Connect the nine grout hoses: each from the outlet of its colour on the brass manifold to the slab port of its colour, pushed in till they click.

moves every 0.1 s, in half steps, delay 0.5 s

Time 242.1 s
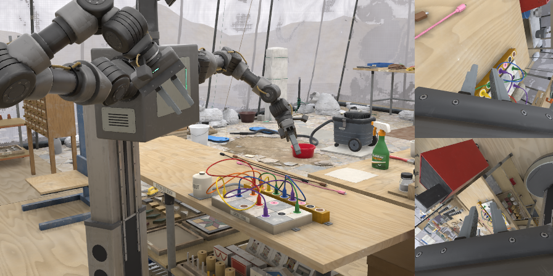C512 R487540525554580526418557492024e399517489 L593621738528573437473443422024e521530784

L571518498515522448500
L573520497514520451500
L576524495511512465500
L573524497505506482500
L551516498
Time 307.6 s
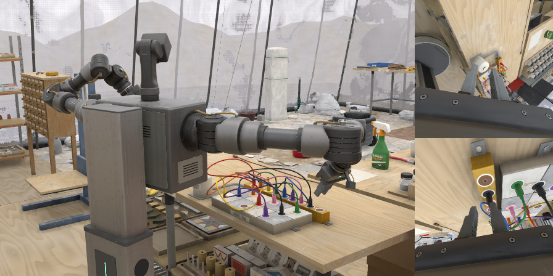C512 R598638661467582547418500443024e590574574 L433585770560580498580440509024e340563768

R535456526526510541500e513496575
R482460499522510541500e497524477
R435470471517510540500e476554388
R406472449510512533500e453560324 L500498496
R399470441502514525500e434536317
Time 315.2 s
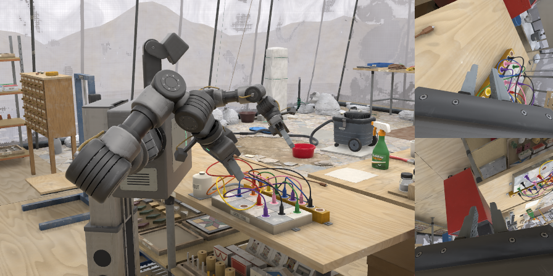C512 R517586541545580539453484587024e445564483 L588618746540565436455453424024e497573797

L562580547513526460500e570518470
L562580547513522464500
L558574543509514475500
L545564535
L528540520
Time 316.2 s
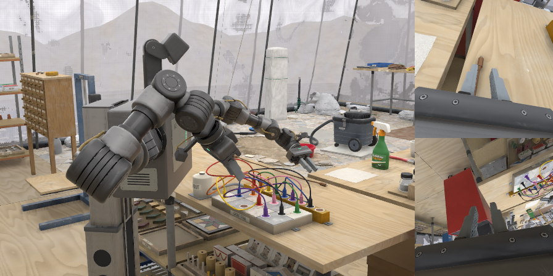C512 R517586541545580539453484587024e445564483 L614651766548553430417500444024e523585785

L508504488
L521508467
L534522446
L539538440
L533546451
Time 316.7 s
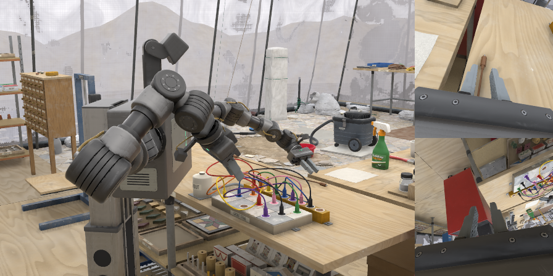C512 R517586541545580539453484587024e445564483 L615651766548553430417500444024e523585784

L518540475
L504526494
L499514503
hold
L500502500
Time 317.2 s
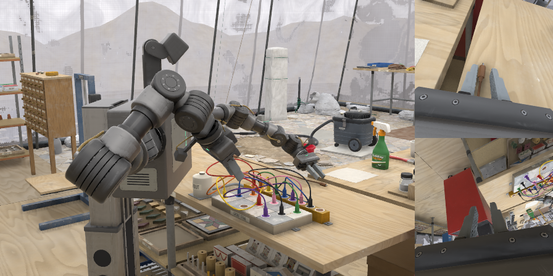C512 R517586541545580539453484587024e445564483 L622657755548553430417500444024e530590779

hold
L500500500500500500476
hold
hold
hold
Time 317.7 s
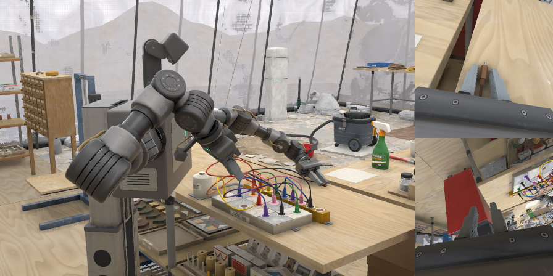C512 R517585541545580539453484587024e445564483 L622661755548553430418500443024e531593777

hold
hold
L500492500
L498474501
L498452501
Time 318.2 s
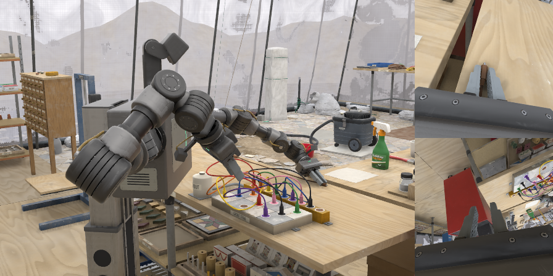C512 R517586541545580539453484587024e445564483 L622661755548553430418500443013e531593777

L500430500
L499438498
L500462500
hold
hold
hold
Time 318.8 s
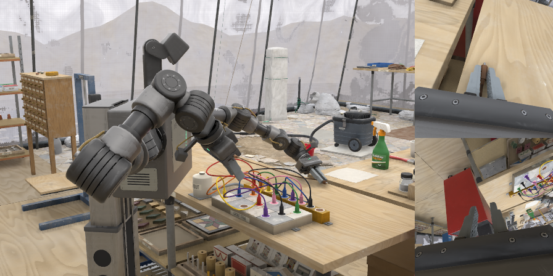C512 R517586541545580539453484587024e445564483 L622657755548553430418500443013e530589779

hold
hold
L477476477509502505500
L455454456518506512500
L438438442530512520500
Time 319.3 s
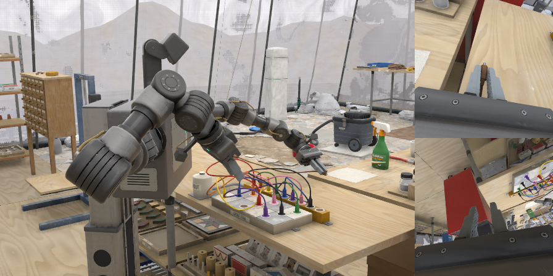C512 R517586541545580539453484587024e445564483 L622649755548553430418500443013e528584781

L431438441537516525500
L432440442540520528500e504428494
L433442446540520528500
L433446446541522530500
L431448445543522529500
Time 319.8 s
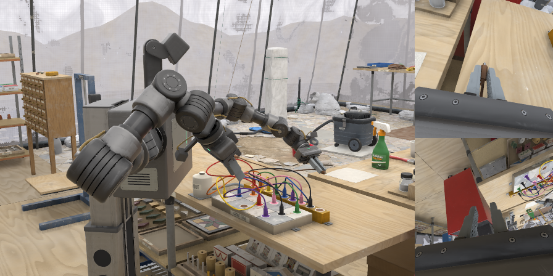C512 R517586541545580539453484587024e445564483 L617644750544560433417500445013e523573785

L427454442542522527500
L424460439542524527500
L422472436542524526500
L420480434542524526500
L418490431540524522500
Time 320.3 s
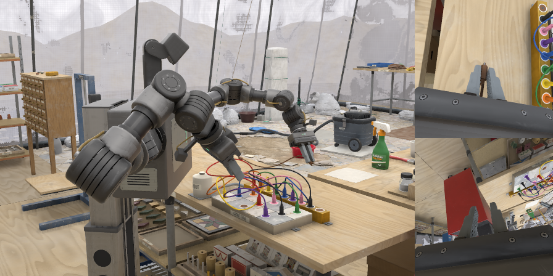C512 R517586541545580539453484587024e445564483 L603631738522584450410498457013e525560783

L416494425538526518500e549438411
L414498422538526512500e546432400
L413498420538526508500e546436389
L412498418537526504500e543438373
L414498417535526500500e537438358
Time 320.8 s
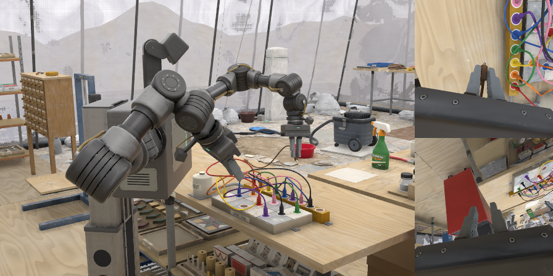C512 R517586541545580539453484587024e445564483 L584623724497598480404491473013e535545770

L416498416533526497500e530444343
L414498413534526492500e526458328
L414500413531524491500e515470317
L414502411528524490500e492468299
L414518413528522490500e477482285
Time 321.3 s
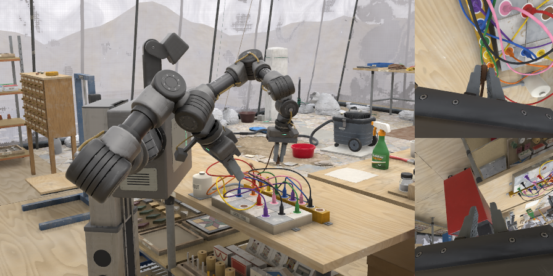C512 R517586541545580539453484587024e445564483 L564622706488598515401489491013e546530746

L419538417525518492500e473514290
L436574438517512495500e495562332
L460600458e524602389
L483606481e538612436
L496590495
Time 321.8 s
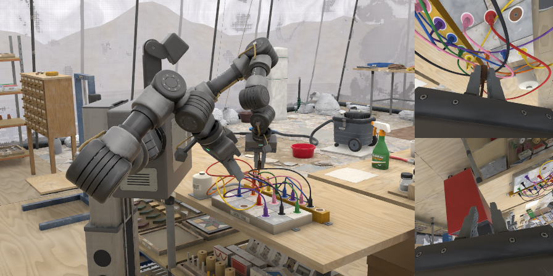C512 R517586541545580539453484587024e445564483 L544622686501591542401496510013e549519704

L501554502
hold
hold
L497498499
hold
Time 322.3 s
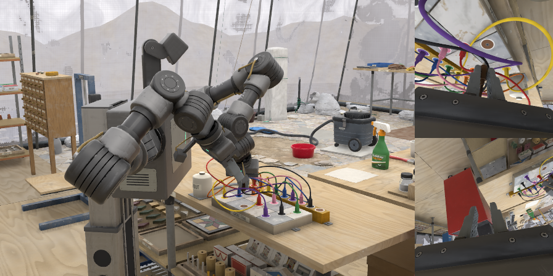C512 R517586540545580539453484587024e445564483 L530639672509584553402499518013e550534668

hold
hold
hold
hold
hold
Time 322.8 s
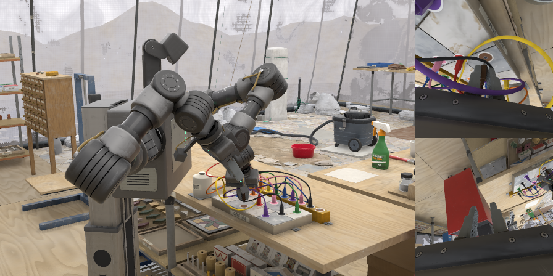C512 R516586541545580539453484587024e445564483 L530646672509585552402499518013e552541665

hold
hold
hold
hold
hold
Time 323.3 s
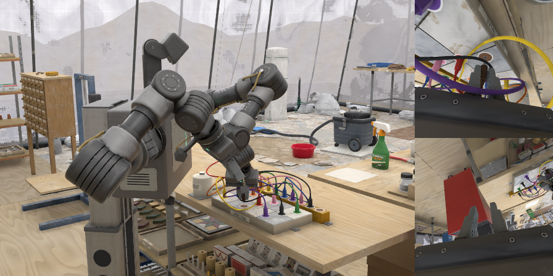C512 R517586541545580539453484587024e445564483 L530646672509585552402499518013e552541665

L505502507
L510504513501500502500
L510510513
L507516506
L500516500
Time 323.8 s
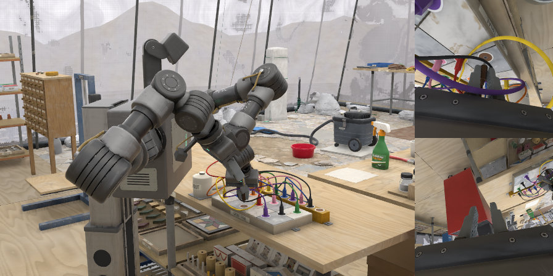C512 R517586541545580539453484587024e445564483 L530646672509585552402499518013e552541665

L496510495
L492504492
L490502491
hold
hold
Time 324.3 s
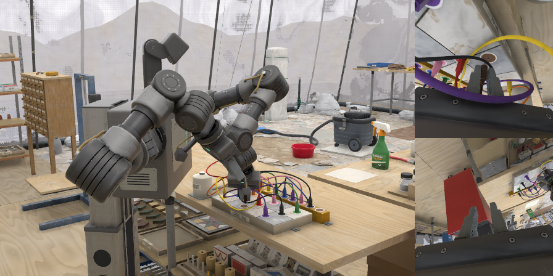C512 R517586541545580539453484587024e445564483 L532648674508585553402498518013e553543667

hold
L500502500
L500504500
L500508500
L500512500
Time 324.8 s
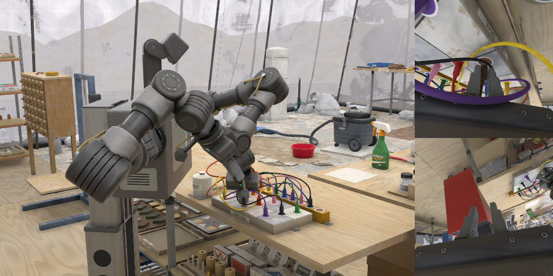C512 R517586541545580539453484587024e445564483 L530649672508585553402498519013e553544665

L500520500
L500526500
L500532500
L501538502
hold
hold
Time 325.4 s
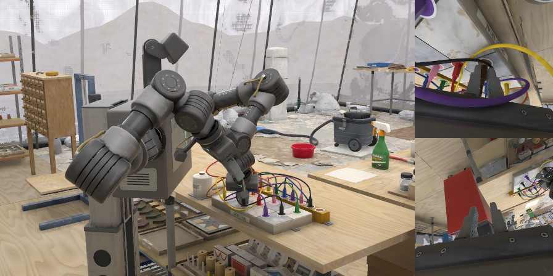C512 R517586541545580539453484587024e445564483 L530650672509584553402498518013e553545664

L500518500
L500508500
L500502500
L500498500
L500496500
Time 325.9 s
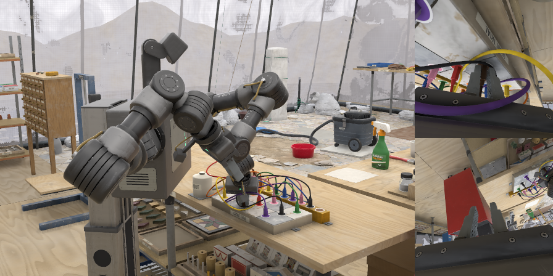C512 R516586541545580539453484587024e445564483 L530652672510583555402499518013e553548662

hold
hold
L500496500500500500511
hold
hold
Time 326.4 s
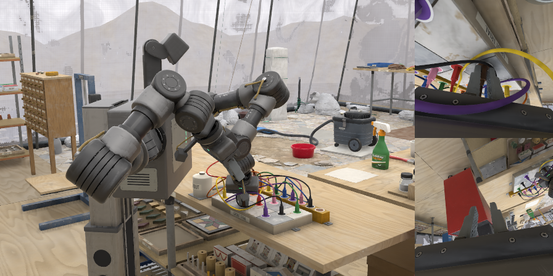C512 R517586541545580539453484587024e445564483 L530652673509584553402498518013e553547664

hold
L497482488
L495446467e475444493
L492408451497498499500e460410498
L489384450497496499500e453392512
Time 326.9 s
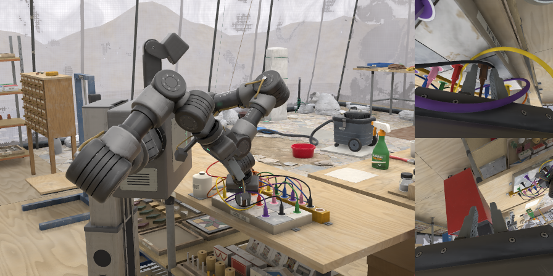C512 R517585541545580539453484587024e445564483 L530651672509584553402499518024e553547664

L494382470497486497500e460396539
L504390500492470492500
L515408530489456490500
L525424548486448487500
L527438554483448486500
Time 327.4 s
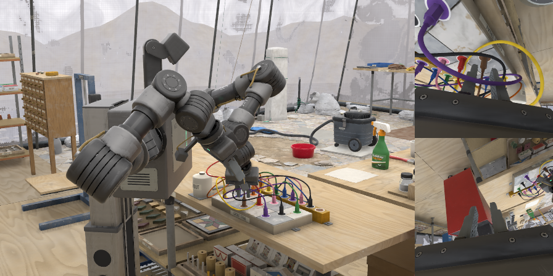C512 R517586541545580539453484587024e445564483 L529639666509585552402499518024e549538664

L527448552479450483500
L525456548475452482500
L526460545472454481500e480476639
L526464541469456483500e471482641
L525466537466460482500
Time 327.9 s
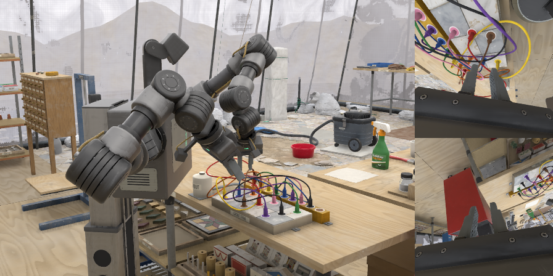C512 R517586541545580539453484587024e445564483 L532616669501589546401507488024e544517682

L525466533462462482500
L524466531460462482500
L524468531458464483500
L524468531456466484500
L523468529455468487500
